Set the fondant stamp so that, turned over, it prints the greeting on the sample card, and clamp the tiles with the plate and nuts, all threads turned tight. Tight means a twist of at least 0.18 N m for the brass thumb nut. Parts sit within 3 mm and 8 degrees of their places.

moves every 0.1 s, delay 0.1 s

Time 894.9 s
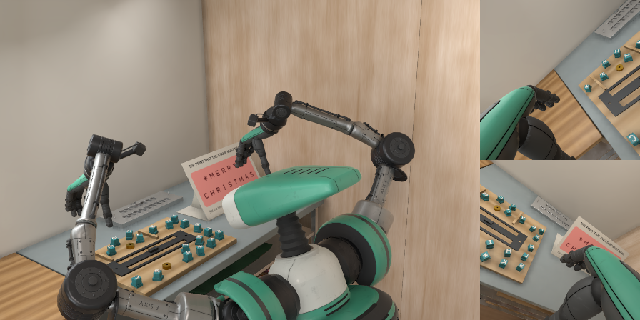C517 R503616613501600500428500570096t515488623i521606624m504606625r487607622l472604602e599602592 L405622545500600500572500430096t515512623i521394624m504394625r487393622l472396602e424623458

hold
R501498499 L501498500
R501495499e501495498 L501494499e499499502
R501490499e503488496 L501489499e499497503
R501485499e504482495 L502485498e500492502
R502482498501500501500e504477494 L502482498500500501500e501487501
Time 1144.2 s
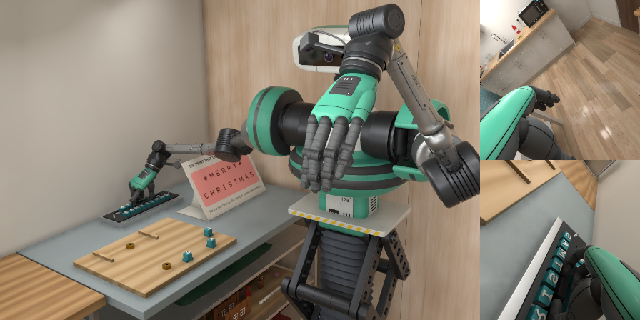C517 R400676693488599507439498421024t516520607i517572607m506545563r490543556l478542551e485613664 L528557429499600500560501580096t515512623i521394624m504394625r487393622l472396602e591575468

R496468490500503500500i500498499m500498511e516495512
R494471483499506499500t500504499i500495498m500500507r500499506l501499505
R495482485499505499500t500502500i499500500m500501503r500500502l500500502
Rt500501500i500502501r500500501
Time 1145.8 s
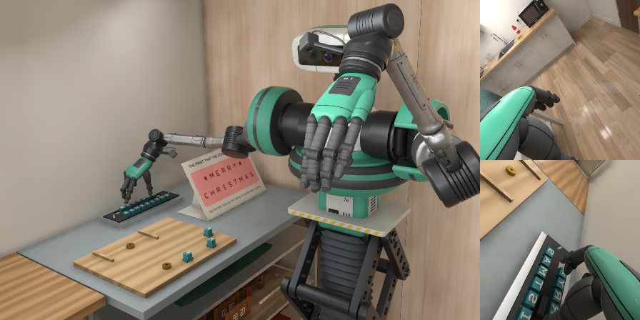C517 R398663688489599507435498424094t517491624i522604625m505596626r490540566l479539560e491611668 L528557429499600500560501580096t515512623i521394624m504394625r487393622l472396602e591575468

hold
Rt499499500
hold
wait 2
R498499479499504499500t500506501i501498500m500498500
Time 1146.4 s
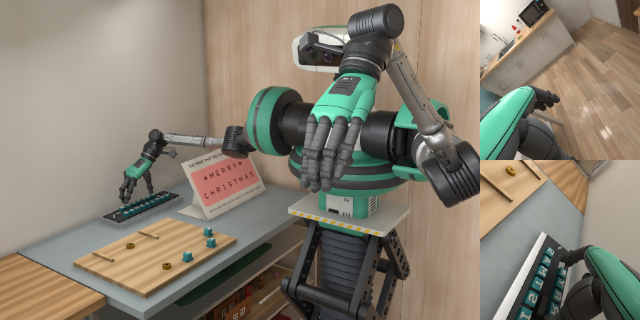C517 R398663688489599507435498424096t515488623i523606624m506606625r490540566l479539560e491611668 L528557429499600500560501580096t515512623i521394624m504394625r487393622l472396602e591575468

R496499457499508498500t500512501i501493501m500492500
R499499444499511498500t500515501i500488501m500488500
R504499444498511498500t500513500i500487500m500488500
R508500445497511498500t500513500i500488500m500488500
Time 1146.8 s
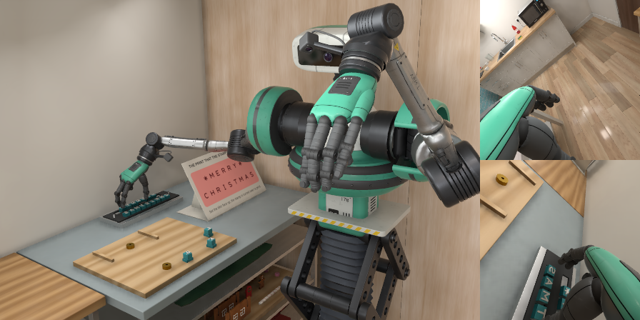C517 R397663674492599508428499430083t515499624i524598625m506598625r490540566l479539560e496615668 L528557429500600500560501580096t515512623i521394624m504394625r487393622l472396602e591575468

R509500445497511498500t500514500i500489500m500488500
R510500445498511498500t500515500i500488500m500488500
R511500445498511498500t500505500i500488500m500488500
R512500446497511498500t500502500i500494500m500489500
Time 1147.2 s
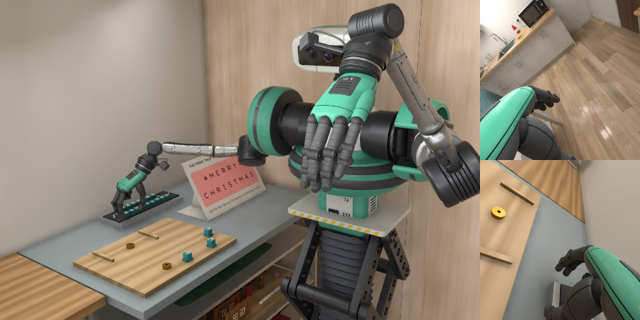C517 R400663652495600506418499442050t515517624i524582625m506583625r490540566l479539560e504619667 L528557429500600500560501580096t515512623i521394624m504394625r487393622l472396602e591575468

R511500446497510498500t500502500i500495500m500495500
R511500449497510498500i500497500m500497500
R510500452498509499500t500499500i500499500m501500500
R509501460498508499500t500504499i500497499m500496499l500500499
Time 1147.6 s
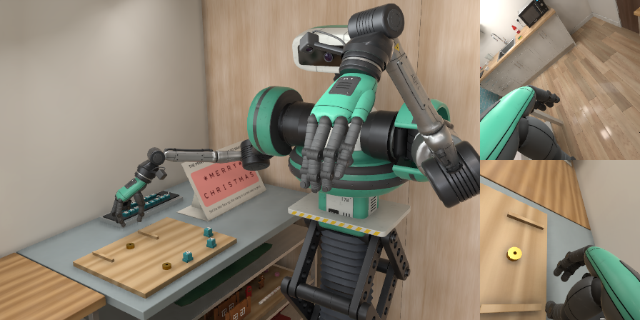C517 R404664630498600503411500455038t515520624i524573625m506573625r490540566l479539560e506622666 L528557429500600500560501580096t515512623i521394624m504394625r487393622l472396602e591575468

R507501466498507499500t500502500i500499500m500499500l501500500e495505495
R506502473498506499500t500504500i500498500m500499500
R505502478499504499500t501508499i500496500m500497500r500500498l500501498
R504503483499503499500t500499500i500501500m500501500r499500500l499500500
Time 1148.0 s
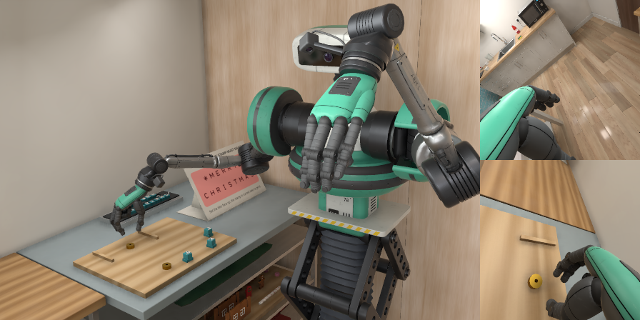C517 R407664616499600501407500464034t515522624i524571625m506571625r490540566l479539560e504625663 L528557429500600500560501580096t515512623i521394624m504394625r487393622l472396602e591575468

R503504488499502500500i500502500r500500501l500500501
R502503493
R501501498500501500500
R500500500
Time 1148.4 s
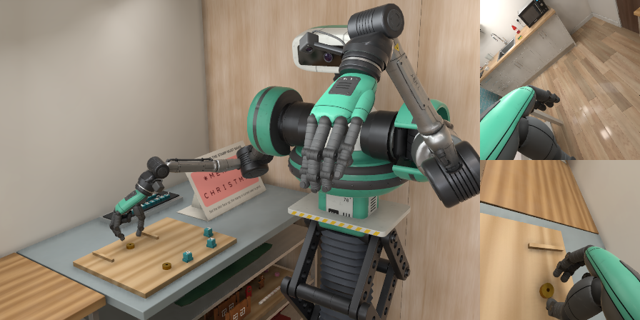C517 R408666610500600500405500467034t515522624i524572625m506572625r490540566l479539560e503627662 L528557429500600500560501580096t515512623i521394624m504394625r487393622l472396602e591575468

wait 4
R500500501
hold
hold
hold
R499507498
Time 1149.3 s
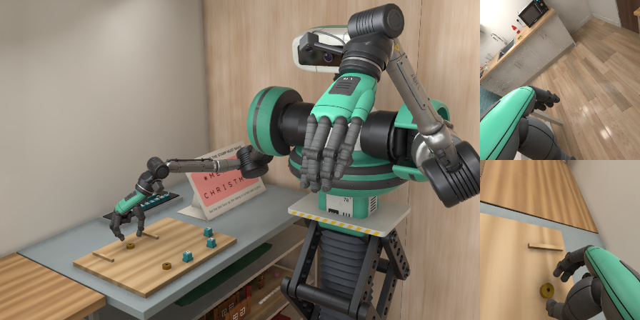C517 R408666611500600500405500468035t515522624i524572625m506572625r490540566l479539560e503627662 L528557429499600500560501580096t515512623i521394624m504394625r487393622l472396602e591575468

R498514497
R499516497
R500513499
R500510500
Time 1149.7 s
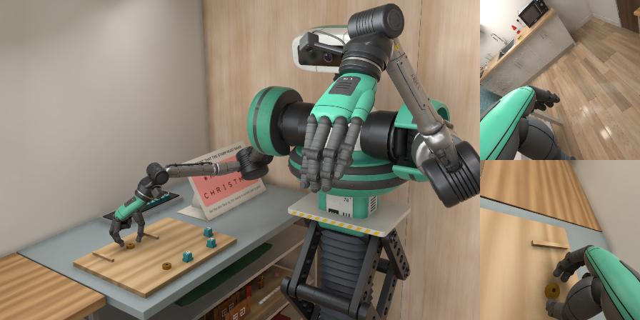C517 R407671610500600500405500468035t515522624i524572625m506572625r490540566l479539560e503628661 L528557429499600500560501580096t515512623i521394624m504394625r487393622l472396602e591575468

R500508500
R500505500
R500502500
hold
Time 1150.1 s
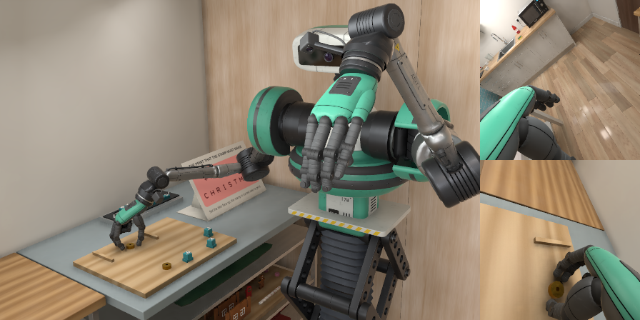C517 R407673610500600500405500468035t515522624i524572625m506572625r490540566l479539560e503629660 L528557429499600500560501580096t515512623i521394624m504394625r487393622l472396602e591575468

hold
R500501500
R500500500t500503500i500498500m500498500
Rt500505500i500496500m500496500
Rm500496500
Rt500504500i500496500m500496500
Rt500504500i500496500m500496500
Rt500504500i500496500m500496500
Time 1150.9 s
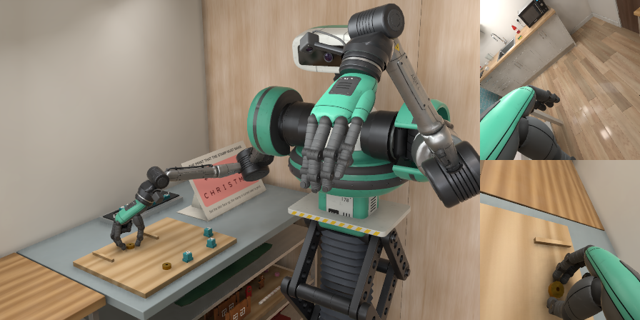C517 R407673610500600500405500468028t515525624i524568625m506568625r490540566l479539560e503629660 L528557429499600500560501580096t515512623i521394624m504394625r487393622l472396602e591575468

Rt500504500i500496500m500496500
Rt500504500i500496500m500496500
R500500500t501500500i500496500m500501500
Ri500496500
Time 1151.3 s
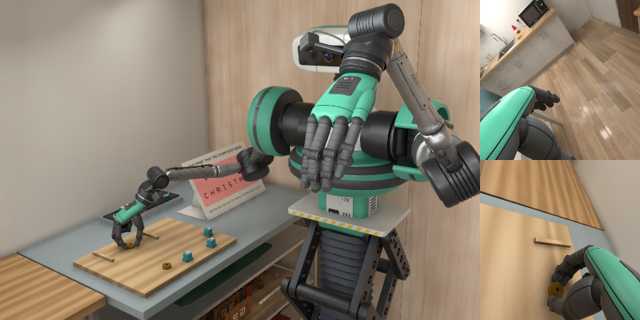C517 R407673610500600500405500468020t515528625i524562625m506564625r490540566l479539560e503628660 L528557429499600500560501580096t515512623i521394624m504394625r487393622l472396602e591575468

hold
Rt500507498i499499499m500496499r500500499l500500499
Rt501513497i499497498m500493498r500500497l500500497
Rt500510498i499498499m500495499
Rt500510498i500496499r500500497l501500497
